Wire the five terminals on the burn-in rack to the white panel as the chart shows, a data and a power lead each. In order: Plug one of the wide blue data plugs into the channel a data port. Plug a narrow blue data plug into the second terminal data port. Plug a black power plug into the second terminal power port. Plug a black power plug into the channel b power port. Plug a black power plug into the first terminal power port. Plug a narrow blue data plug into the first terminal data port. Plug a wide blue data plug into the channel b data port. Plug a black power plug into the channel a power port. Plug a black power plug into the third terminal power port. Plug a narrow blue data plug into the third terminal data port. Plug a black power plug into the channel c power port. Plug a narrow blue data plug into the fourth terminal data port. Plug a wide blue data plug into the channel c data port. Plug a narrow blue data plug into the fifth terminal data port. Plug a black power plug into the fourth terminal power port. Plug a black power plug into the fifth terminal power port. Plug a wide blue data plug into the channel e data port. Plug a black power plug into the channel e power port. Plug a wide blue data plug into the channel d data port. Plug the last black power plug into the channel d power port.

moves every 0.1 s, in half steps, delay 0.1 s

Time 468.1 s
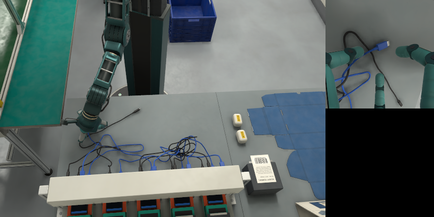C559 R430757380480595522536487592064t500460647i535520647m465520647e462683446

hold
R498502500498502498500t500502498i497498496m503499496
R488508500493512493500t500506493i493496489m507496489
R478514499488524488500t500512490i490494490m510494490
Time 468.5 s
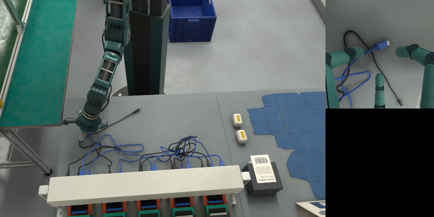C559 R430758380481596521537487592060t500461646i533519645m467519645e461683446

R482516499493524491500i490494494m510494494
R492514499500516498500t500506496i491495498m509495498
R498512498504512503500t500503499i495497500m505497500
R500512500506512503500t500503500i495497500m505497500
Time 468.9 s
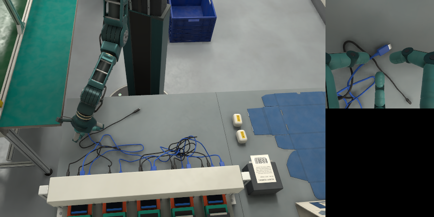C559 R427761380489597520550488586035t500472637i521512637m479512637e460682443

R498512500506512503500t500505500i496498500m504498500
R498512500506512503500t500506500
R498512500504514503500
R498512500504512503500t500501500
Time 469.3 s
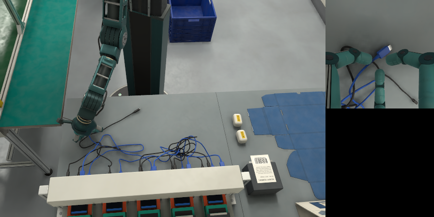C559 R426763380489596524557486581026t500477637i517510637m482510637e459681440

R500506500504506503500t500501498i496498498m504498498
R500502500t500502500i499500500m501500500
Rt500502499i497498498m503498498
Rt500505498i494497497m506497497
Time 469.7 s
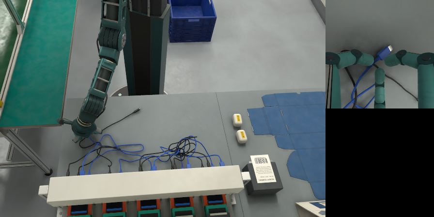C559 R426765380489596527562485577020t500480636i515509636m485509636e459679436

Rt500501501i501501501m499501501
Rt500500501
R500500500500502500500
R497506504500506500500
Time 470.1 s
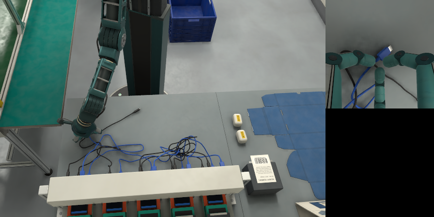C559 R426765380489596527562485577019t500482636i515509636m485509636e458679436

R495512505500508500500
R495518505500506500500
R495520505
R497514504
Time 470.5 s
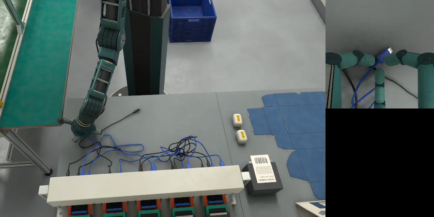C559 R425768381490596528565485574021t500482636i516509636m484509637e458678434

R500506502
hold
hold
Rt500502500i498499500m502499500
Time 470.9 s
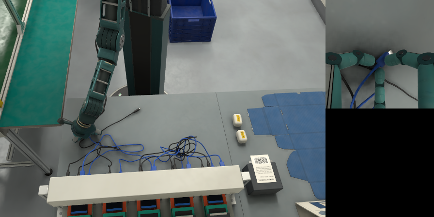C559 R425769382490596528565485575021t500482636i516509637m484509637e457678434

Rt500505500i496497500m504497500
hold
Rt500504500i496497500m505497500
Rt500504500i496497500m505497500
Rt500504500i496497500m505497500
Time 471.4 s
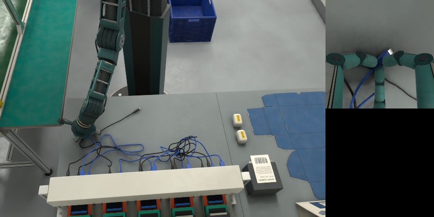C559 R425769382490596528565485575010t500487636i511507637m489507637e457678434

Rt500499500i495497500m500500499
Rt500501499i498499499m503498498
Rt500504497i495497496m507496495
Rt500508496i492496493m511494493
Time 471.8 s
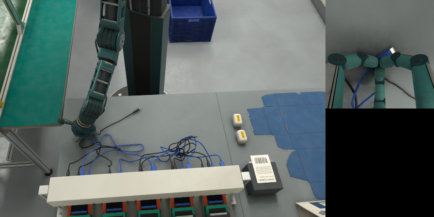C559 R425769382490596528565485575005t500488636i508504637m490506637e457678434

Rt500509494i492495493m512493491
hold
hold
R497494506
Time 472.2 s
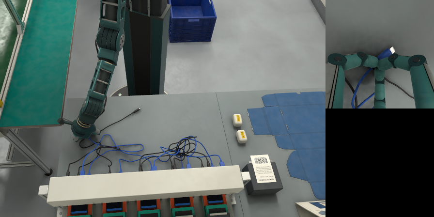C559 R425769382490596528565485575002t500488637i504502634m491505637e457678434

R494488513
R488486527500498500500
R480484539500494500500
R472484550500490500500
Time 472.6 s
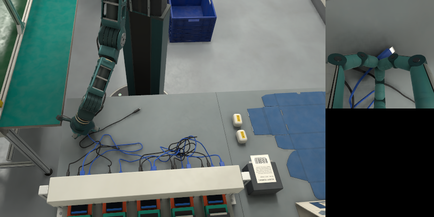C559 R423766387490596527563485576002t500488637i504502634m490505637e458682442

R470482552500486500500
R469480548500486500500
R472480540500486502500
R485480522495488505500
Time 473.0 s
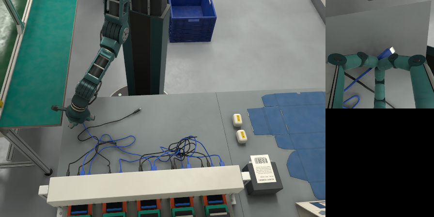C559 R416762397487596525555486582002t500488637i504502634m490506637e460685454

R499478504490488511500
R509474491485486518500
R514470486483482522500
R518470485481478521500
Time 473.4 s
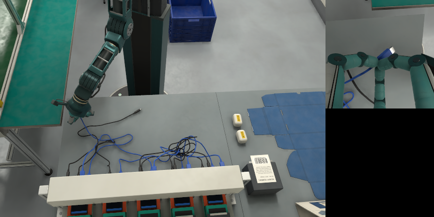C559 R416757396475596516548498587002t500488637i504502634m490506637e463686461

R523472483483476522500
R525476481485476522500
R525478481485474522500
R523480481485472520500
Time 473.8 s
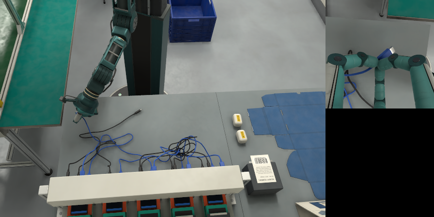C559 R421751391457590496528518594002t500488637i504502634m490506637e468687472

R525482481487472520500
R525482479487472520500
R525484481489470519500
R523484479489470519500
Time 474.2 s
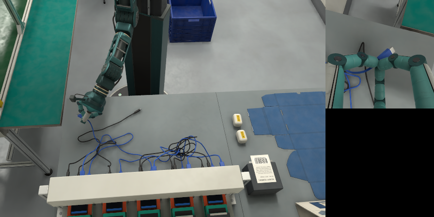C559 R426746386447582478504529596002t500488637i504502634m490506637e469687479

R525484479489470519500
R525484479487470518500
R525486481489470519500
R525486481489468517500
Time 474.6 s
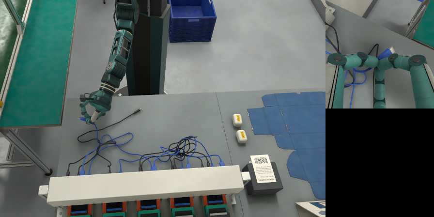C559 R431743381443571459479535591002t500488637i504502634m490506637e469686483

R525484479489468517500
R525484479489468517500
R526484478491468517500
R526484478493468517500
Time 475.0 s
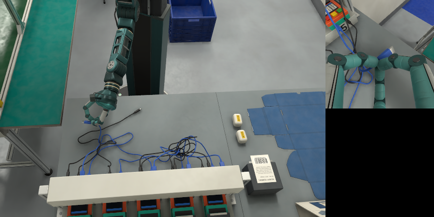C559 R436739377446562443456537582002t500488637i504502634m490506637e470686485

R526484478495468518500
R526484478496466516500
R524482477496466516500
R524482477498468516500
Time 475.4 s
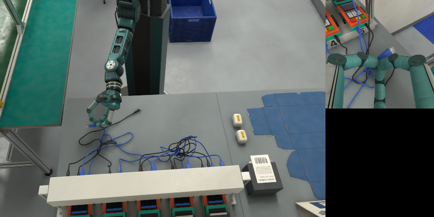C559 R442735372454553428434533567002t500488637i504502634m490506637e471686485

R524480477497468518500
R524482477499468518500
R526482478502466516500
R524482477504468517500
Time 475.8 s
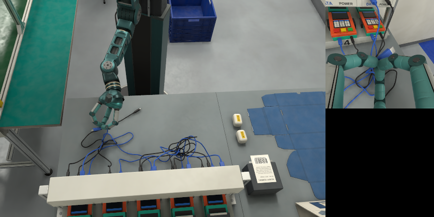C559 R449731366468546417414522546002t500488637i504502634m490506637e471686481

R524482477503468519500
R524482477505468519500
R524482477505468519500
R522484477505470519500
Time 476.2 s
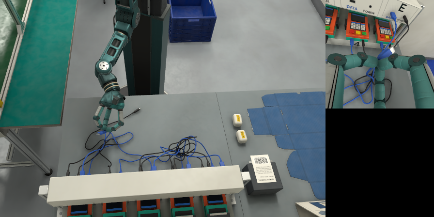C559 R454727361481546413403508525002t500488637i504502634m490506637e469687476

R522482477507470521500
R524482477509470522500
R524484475509472522500
R522484473509472522500
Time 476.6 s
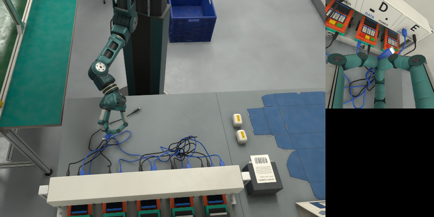C559 R459724356493549413400491503002t500488637i504502634m490506637e467687469

R524486471511472522500
R525490469513472522500
R523494467515474520500
R521500465517476521500
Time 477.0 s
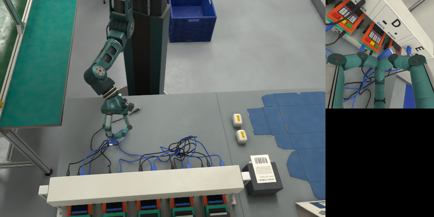C559 R464722349502556417405476482002t500488637i504502634m490506637e464686458

R520506462521476519500
R512514461524480518500
R508518461526482516500
R506518460528486514500
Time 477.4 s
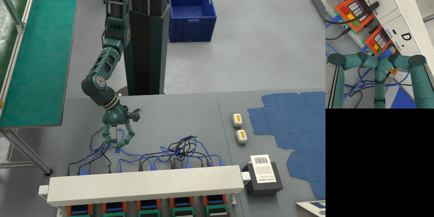C559 R467725341505569428413468462002t500488637i504502634m490506637e462682441

R506514460525488512500
R506512460515494506500
R504510460
R502504474
